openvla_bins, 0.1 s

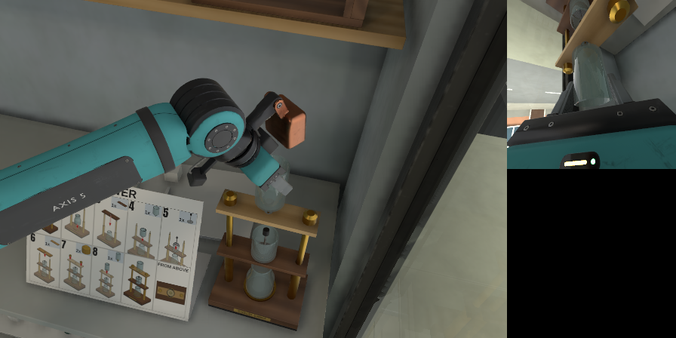R 36 14 710, 44 37 82, -57 -59 57, 57. Camera 1691, 5 -72 -69

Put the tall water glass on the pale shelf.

128 131 131 128 128 128 111
